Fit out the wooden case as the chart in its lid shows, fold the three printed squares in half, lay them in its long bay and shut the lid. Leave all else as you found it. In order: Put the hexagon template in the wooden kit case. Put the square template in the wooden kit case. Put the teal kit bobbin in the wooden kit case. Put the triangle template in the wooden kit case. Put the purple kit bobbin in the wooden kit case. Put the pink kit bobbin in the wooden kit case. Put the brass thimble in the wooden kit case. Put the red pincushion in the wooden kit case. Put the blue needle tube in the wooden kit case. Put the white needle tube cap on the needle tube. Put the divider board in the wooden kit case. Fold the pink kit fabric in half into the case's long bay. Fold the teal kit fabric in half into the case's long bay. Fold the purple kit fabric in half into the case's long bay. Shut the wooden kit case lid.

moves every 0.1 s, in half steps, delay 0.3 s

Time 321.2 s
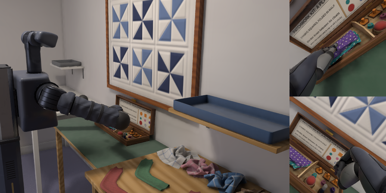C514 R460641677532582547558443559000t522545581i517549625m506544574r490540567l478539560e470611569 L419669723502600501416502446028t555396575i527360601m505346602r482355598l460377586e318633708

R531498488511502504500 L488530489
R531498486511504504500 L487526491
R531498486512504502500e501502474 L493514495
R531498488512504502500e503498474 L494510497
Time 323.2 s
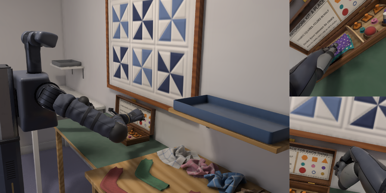C514 R492638664531560574571434524000t521544581i518548625m506544574r490540566l478539560e469616544 L422669716502600501416502446029t555396575i526359601m505346602r482355598l460377585e321637706

R527500489510504502500e498502491 L527504466
R522498492510502502500 L520510471
R515498495506502501500 L507522477
R509498496 L493530482i500501500
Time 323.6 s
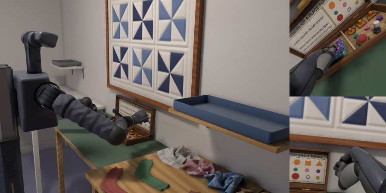C514 R500638661532553578573434515000t521544581i518548625m506544574r490540566l478539560e467618541 L429669707502600501416502446029t555396575i526359601m505346602r482355598l460377585e329640703

R502500498 L486532487i501497496
L487524491
L493516497
L496510497
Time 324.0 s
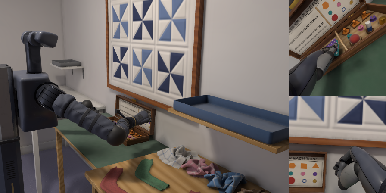C514 R503637660532551580574434512000t521544581i518548625m506544574r490540566l478539560e467618540 L430674703502600501416502446028t555396575i526361602m505346602r482355598l460377585e330643700

L494510497
L494510497i500501500
R500500500502500500500 L494508497i500497496
R500500500 L496506497
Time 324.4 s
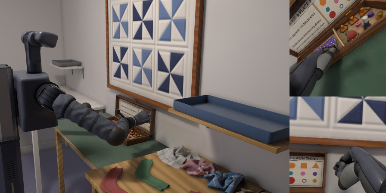C514 R503637660532551580574434512000t521544581i518548625m506544574r490540566l478539560e467618540 L428677701502600501416502446029t555396575i527359600m505346602r482355598l460377585e328644699

hold
L502492502
L505478505i500501500
L509468504i500497496
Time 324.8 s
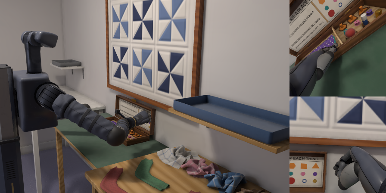C514 R503637660532550580574434511000t521544581i518548625m506544574r490540566l478539560e467618540 L427679701502600501416502446029t555396575i526359601m505346602r482355598l460377586e326645698

L512464502
L505462505
L496464511
L488458520i500501500
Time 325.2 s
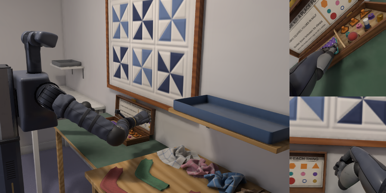C514 R503637660532550580574434511000t521544581i518548625m506544574r490540566l478539560e467619540 L428675702502600501416502446028t555396575i526361602m505346602r482355598l460377585e328644699

L483446527e492472529
L475448536501502496500i501497496
L467456543502504492500
L462470550500504488500
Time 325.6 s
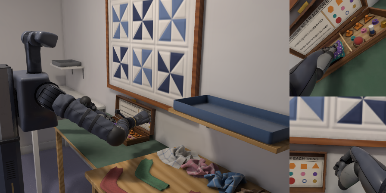C514 R503637660532550580574434511000t521544581i518548625m506544574r490540566l478539560e467619540 L427665705502600501416502446028t555396575i526361602m505346602r482355598l460377585e330642702

L459478555501504484500
L458484557501506484500
L458484557503508484500i500497496
L461486556503506484500
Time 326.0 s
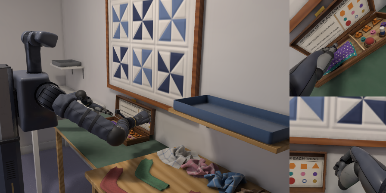C514 R503637660532550580574434511000t521544581i518548625m506544574r490540566l478539560e467618540 L422657713508600502415507448028t555396575i527360601m505346602r482355598l460377585e320634708

L464486550501504486500
L470490539500504488500
L478494528502504492500
L489496516501502496500
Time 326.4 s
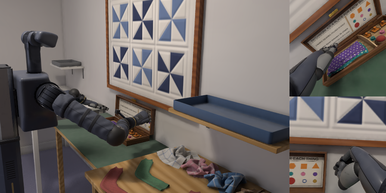C514 R503637660532550580574434511000t521544581i518548625m506544574r490540566l478539560e467618540 L412653727521598502414520453028t555396575i526360601m505346602r482355598l460377585e303625710

hold
hold
hold
Lt501501501i498503503m500503503
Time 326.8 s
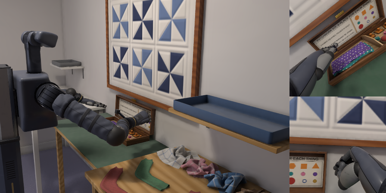C514 R503637660532550580574434511000t521544581i518548625m506544574r490540566l478539560e467618540 L409651733526596502414525455028t555396575i526360601m505346602r482355598l460377585e296618711

Lt502511508i493525519m499526518r501514512l500503503
Lt496525513i490557527m499579518r503561522l503527517
Lt485537511i493573518m501600480r507596495l511567510
Lt471544500i498559505m502572455r507582459l516576478
Lt474533495m502528461r509540453l512550460
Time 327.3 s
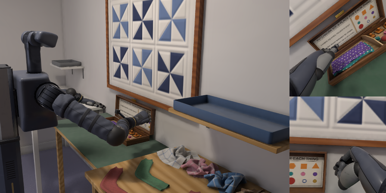C514 R503637660532550580574434511000t521544581i518548625m506544574r490540566l478539560e467618540 L409651733526596502414524455017t556403581i521377615m504365616r483365607l460380588e296618711

Lt482522493r502508474l508516469
Lt493506495i500503499m501502493r500502492
Lt498502498i500503499r500500494l501500494
L500496510501498496500t498502499i500505498r500499495
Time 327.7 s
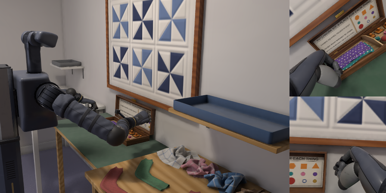C514 R503637660532550580574434511000t521544581i518548625m506544574r490540566l478539560e467618540 L409651733526596502414524455000t527450584i516444627m506455580r491460574l476461569e296618711

L500492522502498492500
L501488537500496488500
L501484549501494482500
L502482553502494480500i500501500
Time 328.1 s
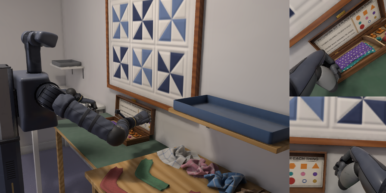C514 R503637660532550580574434511000t521544581i518548625m506544574r490540566l478539560e467618540 L409651734528596503415526454000t522455580i517450625m506456575r490460566l478461560e295618711

L502480555502494480500
L502480555504494480500
L502482553504494480500i500501500
L502482553502494480500
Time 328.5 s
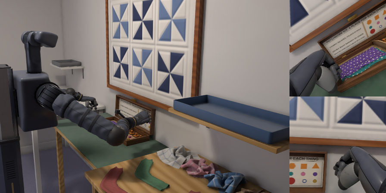C514 R503637660532550580574434511000t521544581i518548625m506544574r490540566l478539560e467618540 L410648743538592504420536452000t521456580i517451624m506456575r490460566l478461560e294617710

L503480556502492480500
R504498503 L508482554504492478500
R506498509 L512486553502494478500
R511498514 L515488548498498479500
